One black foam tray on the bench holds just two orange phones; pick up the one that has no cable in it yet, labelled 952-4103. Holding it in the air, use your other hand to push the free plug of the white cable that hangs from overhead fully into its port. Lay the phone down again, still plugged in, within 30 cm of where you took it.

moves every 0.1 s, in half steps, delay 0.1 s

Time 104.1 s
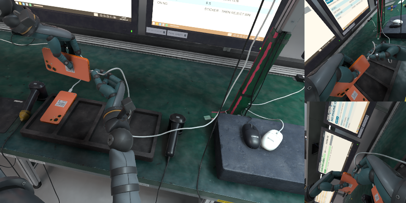C542 R465590379421472554554509583000t516546622i515560626m507545563r490543556l478542551e498622270 L445588386517598492432506427003t517454623i521433627m504439626r487442622l475450607e360569356

R497496495503508487500
R495496495504510489500
R493498495505510495500
R491502498506508501500
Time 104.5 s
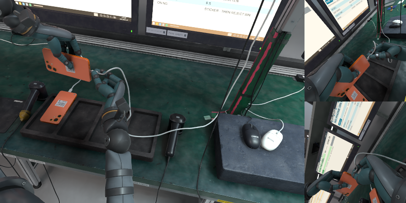C542 R465590379423476559560503580000t516546622i515560626m507545563r490543556l478542551e494624269 L445588386517598492432506427003t517454623i521433627m504439626r487442622l475450607e360569357

R490502500505504503500
R490500500
hold
hold
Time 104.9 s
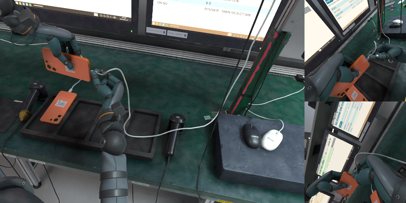C542 R464590379425474561563502578000t516546622i515560626m507545563r490543556l478542551e490625268 L445588386517598492432506427003t517454623i521433627m504439626r487442622l475450607e360569357

hold
R487500499501500504500
R486500501502502508500
R484502502504504507500
R482502502503504505500
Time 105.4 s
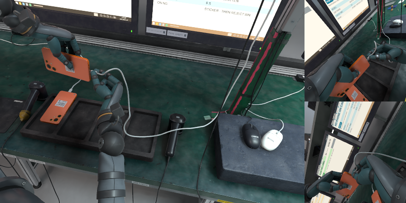C542 R464590379427471562564503577000t516547622i515560626m507545563r490543556l478542551e488625268 L445588386517598492432506427003t517454623i521433627m504439626r487442622l475450607e360569356

R484500502501502504500
hold
hold
hold
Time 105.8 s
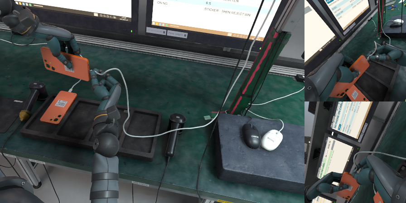C542 R463590379429468563566504575000t516548622i515561626m507545563r490543556l478542551e485626267 L445588387517598492433506426003t516454623i521433627m504439626r487442622l475450607e360569356

R484500502501498504500
R482500502499498506500
R478500503500500508500
R478500503500500508500
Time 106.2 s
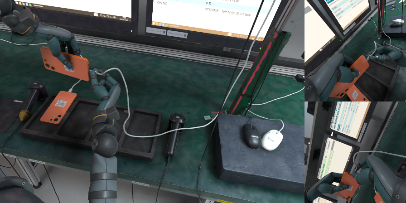C542 R463590379431466564566506575000t517548621i515562626m507545563r490543556l478542551e483626267 L444588387517598493433506426003t516454623i521433627m504439626r487442622l475450607e360568356

R480500503
hold
hold
R482498502501496504500
R482500502504498509500
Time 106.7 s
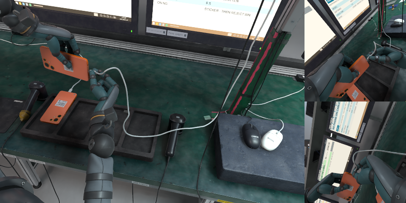C542 R462591380432464564567507574000t517549621i515562626m507545563r490543556l478542551e481626267 L444588387517598493433506426004t516454623i521433627m504439626r487442622l475450607e360568356

R480500503505498511500
R478498503505498511500
R479498505505496511500
R479498505502496510500
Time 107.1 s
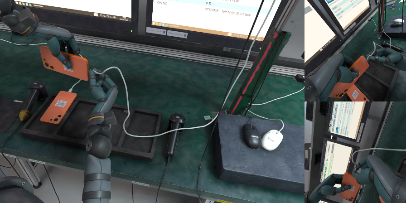C542 R462591380436457564567510574000t517550621i515563626m507545563r490543556l478542551e481626267 L444588387517598493433506426004t515455623i521433627m504439626r487442622l475450607e360568356

R480498503501496506500 Lt503486494l499497500
Rt504531479i511450470 Lt504486494l498495500
Lt505486494l497493500
Ll499498500
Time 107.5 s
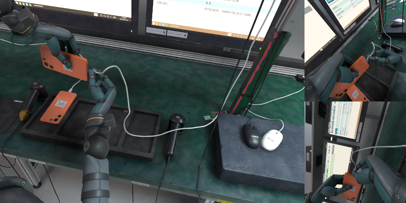C542 R461591380438453563566512574000t517551620i515564626m507545563r490543556l478542551e481626268 L444588387517598493433506426004t515455623i520433627m504439626r487442622l474448607e360568356

R484496502 Lt505486494l501501500
R494496499496496493500 Lt506486494l502503500
R503496495495496487500
R511496493494490485500
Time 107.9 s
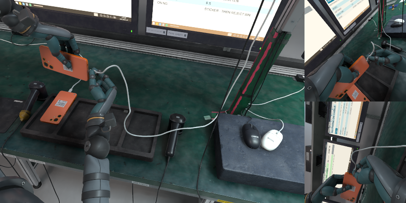C542 R462591380437455563566511574000t517552620i515564626m507545563r490543556l478542551e481626268 L444588387517598493433506426004t516455623i521433627m504439626r487442622l474446607e360568356

R515498493495486489500 Lt503486494
R509498494497490495500 Lt501486494
Lt499487494
R500498498 Lt499487494
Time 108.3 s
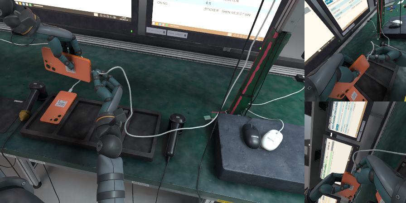C542 R464591378429463560562509578000t517551621i515564626m507545563r490543556l478542551e490625267 L446588386517598492432506427003t518454623i522432628m504439626r487442622l474447607e361569357

Lt499487494i500509498
Lt498487494
R503498497500494498500t503526484i510455477l500500499
R512496497498486498500t502521489i508460482
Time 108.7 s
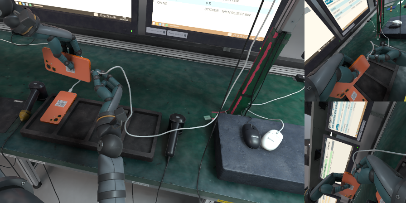C542 R464590379429463560561509578000t517551621i515564626m507545563r490543556l478542551e490625267 L446588386518598492432506427003t517454623i522432628m504439626r487442622l474447607e360569357

R518496498498480500500t501518491i507464485
R520496497498476500500t500517492i506468487
R520498497496482501500t500518491i505472488
R514500497t500518491i505474489 Lt501488494
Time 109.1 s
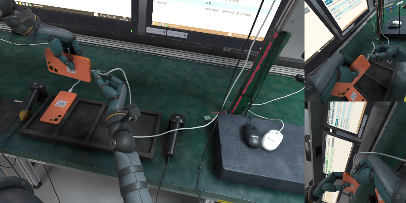C542 R467590378421464549549509586000t518545624i516559626m507545562r490543556l478542550e511617271 L446588386518598492432506427003t517454623i522432628m504438627r487442622l474447607e361569357

Rt500518492i504475490 Ll501502500
R497496497t500517493i504476491 Ll502503500
Ri504477491 Ll502504500
Rt500517493 Ll502504499
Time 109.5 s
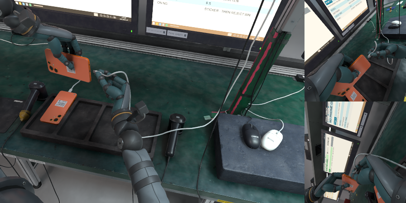C542 R468590378419465548547511588000t517543624i517558627m507545562r490543556l478542550e516613272 L446588385518598492432506427003t517454622i522433627m504438626r487442622l474447607e360569357

Ri504479491 Ll502504498
Ll501502498
Rt501517493
R497498497i504480492
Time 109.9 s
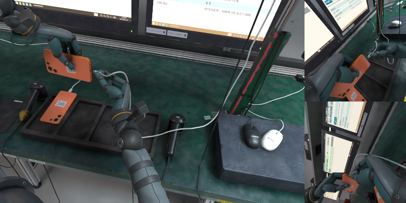C542 R468590378419465548547511588000t516542624i516557626m507545562r490543556l478542550e516613272 L446588386518598492432506427003t518454622i522433627m504439626r487442622l475450607e360569357

R488494494495506503500
R486492493489512505500
R494500491491510504500
R499502496
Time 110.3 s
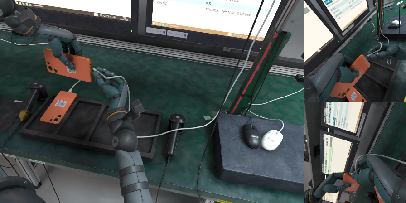C542 R467589378422465552550516585000t513543624i525555626m507545563r490543556l478542550e502621269 L446588386518598492432506427003t518454622i522433627m504439626r487442622l475449606e360569357

R500500500
R498498500500502500500
hold
R495498497500500500500
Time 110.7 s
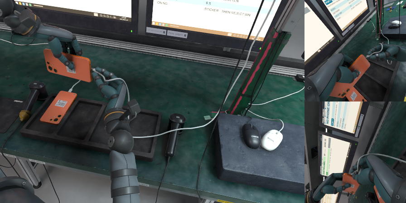C542 R466590378424465554552517584000t511544623i525554626m507545563r490543556l478542550e497623268 L446588386518598492432506427003t518454622i522433627m504439626r487442622l475449606e361569357

hold
hold
hold
hold
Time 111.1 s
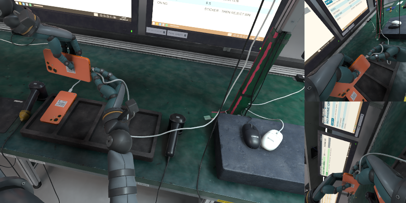C542 R466590378424466555552518583000t509546622i524551625m507545563r490543556l478542550e496623268 L446588386518598492432506427003t518454622i522433627m504439626r487442622l475449606e360569357

hold
hold
hold
R512498489
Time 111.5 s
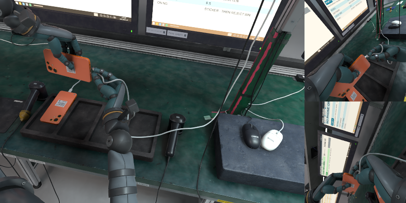C542 R466590378424466555552518583000t509547622i524550624m507545562r490543556l478542550e496623269 L446588386518598492432506427003t518454622i522433627m504439626r487442622l475449606e360569357

R526498480
R542498468
R552498459
R558498456t508511496i496490495
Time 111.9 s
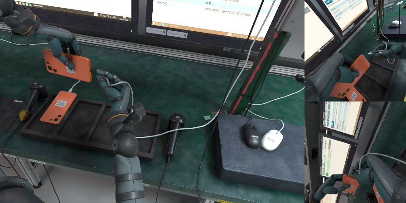C542 R471590375424466555552517583000t509547622i523548624m507545562r490543556l478542550e503622265 L446588386518598492432506427003t518454622i522433627m504439626r487442622l475449606e360569357

R558498458 L503498497
R558496458 L511508495495498503500
R558496458e597416468 L523520491487496507500
R558498458t510507498i499493497 L538532487477494509500
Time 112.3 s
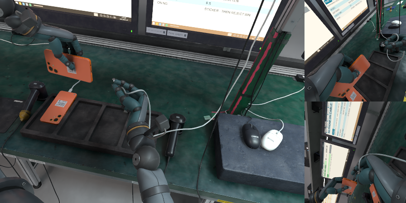C542 R484589366424466555552518583000t506546622i520550624m507545562r490543556l478542550e522611255 L447589385517598490432504427003t518454622i522433627m504439626r487442622l475449606e362569357

R558496456t509503500i498497499 L552544484470492511500
R558496456l500500501 L556550483468492513500e572512527
R556496457m500500501 L555550481468492513500
R550498460 L553550482468490513500
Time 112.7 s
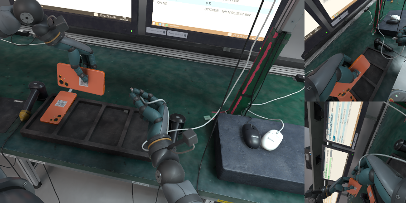C542 R497589357424465555552518583000t508544623i518551625m507545562r490543556l478542551e537592247 L457598382510595470436483425003t518454622i522433627m504439626r487442622l475449606e375572363

R542498468 L553552482468490513500
R522498481t504507498i501494498 L552552484470492511500
Rt504509497i501492497 L546554485472492511500
Rt505511496i501490496 L536556488477494509500
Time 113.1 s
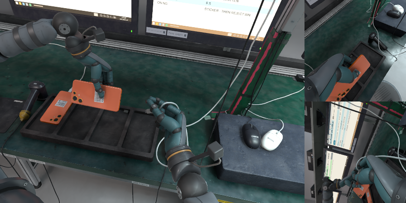C542 R506589350424465555552518583000t511544623i517551625m507545563r490543556l478542551e540582242 L469610377503585448444458428003t518454622i522433627m504439626r487442622l475449606e391576365

Rt506513495i502488495 L526556490483496506500
Rt506514495i502486494 L515560494490496502500
Rt506515494l501500500 L505562497496498501500
L500562498
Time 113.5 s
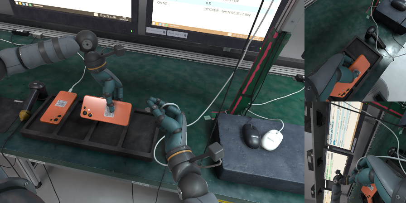C542 R506589350424465555552518583000t510545623i517550625m507545563r490543556l478542551e540582242 L476623375501577436450445433003t518454622i522433627m504439626r487442622l475449606e400581364

Rm500500499 L498558498
L498546498
L498522498500498500500
hold
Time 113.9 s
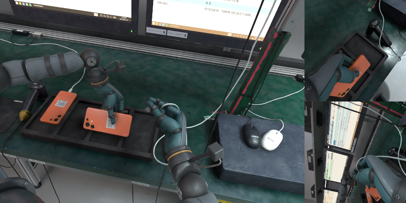C542 R506589350424465555552518583000t509545623i517550625m507545563r490543556l478542551e540582242 L476636375501576435450445434003t518454622i522433627m504439626r487442622l475449606e401587362

R498498498
hold
L498498498
hold
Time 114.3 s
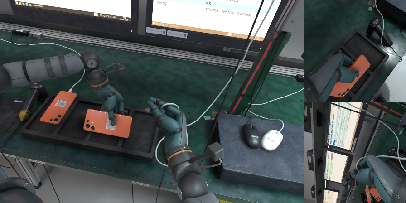C542 R506589350424465555552518584000t509545623i517550625m507545562r490543556l478542551e540582242 L477636375502576435450445433003t518454622i522433627m504439626r487442622l475449606e401587362

hold
hold
hold
hold
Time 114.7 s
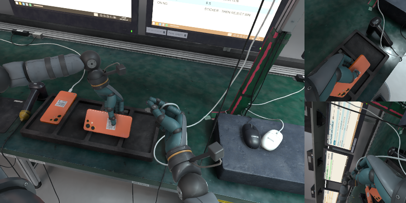C542 R506589350424465555552517583000t509545623i517550625m507545562r490543556l478542551e540582242 L477636375502576435450445433003t518454622i522433627m504439626r487442622l475449606e401587362

hold
hold
hold
hold
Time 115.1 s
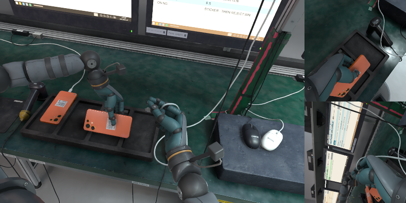C542 R506589350424465555552517583000t509545623i517550625m507545562r490543556l478542551e540582242 L477636375502576435450445433003t518454622i522433627m504439626r487442622l475449606e401587362

hold
hold
hold
L498502500
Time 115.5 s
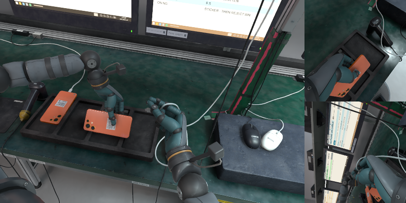C542 R506589350424465555552517583000t509545623i517550625m507545562r490543556l478542551e540582242 L477636375502576435450445433003t518454622i522433627m504439626r487442622l475449606e401587362

L496506501498500500500
L497508503
L497510503498498500500
L497510503498498500500
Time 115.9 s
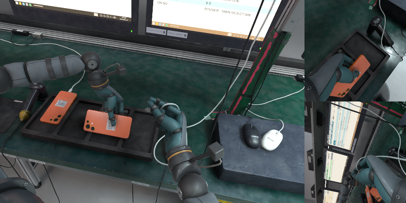C542 R506589350424465555552517583000t509545623i517550625m507545562r490543556l478542551e540582242 L476638375501576435450444434003t518454622i522433627m504439626r487442622l475449606e402588361

L497506503
hold
hold
hold
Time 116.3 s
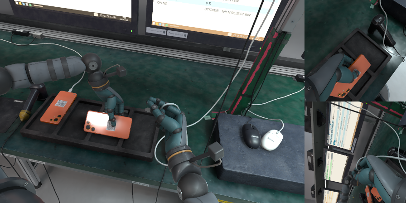C542 R506589350424465555552517583000t509545623i517550625m507545562r490543556l478542551e540582242 L476639376502575434451443434003t518454622i522433627m504439626r487442622l475449606e403588361

hold
L496500499
L494498499
hold
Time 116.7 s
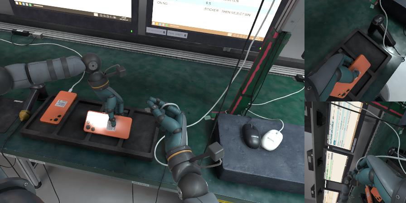C542 R506589350424465555552518583000t509545623i517550625m507545562r490543556l478542551e540582242 L476640376502575434451443434003t518454622i522433627m504439626r487442622l475449606e402588361

hold
L498500498
hold
Lt498519502i500501500m500500501l499497501
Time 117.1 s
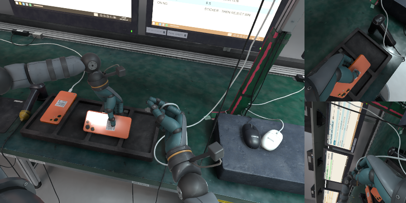C542 R506589350424465555552517583000t509545623i517550625m507545562r490543556l478542551e540582242 L476640376502575434451443434003t518454622i522433627m504439626r487442622l475449606e402588361

Lt500527503i500500501m500500501l499496501
L498498498t504542503i500499500m500500499l499495502
L498498498t503537501m500500499l500499500
Lt501533497l501502499
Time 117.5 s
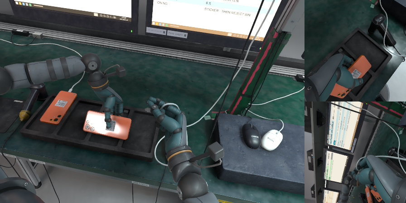C542 R506589350424465555552517583000t509545623i517550625m507545562r490543556l478542551e540582242 L476640376502575434451443434038t519488626i522432628m504439626r487442622l474444608e402588361

L498498498500500500500t499526494i500501500
Lt498523491
Lt498517492l500501500
hold
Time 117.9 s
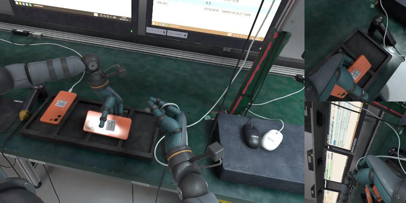C542 R506589350424465555552517583000t509545623i517550625m507545562r490543556l478542551e540582242 L476640376501575434451443434072t519522619i522432628m504438626r487442622l475447607e402588361

hold
hold
L498500498
L496506501
L496512501502500500500
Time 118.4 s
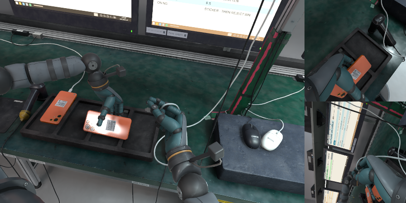C542 R506589350424465555552517583000t509545623i517550625m507545562r490543556l478542551e540582242 L476640376502575434451443434079t517529615i522432628m504438626r487442622l474447607e402588361

L497516503508500498500
L497520505514500497500
L498518509524500497500
L499514513530500495500
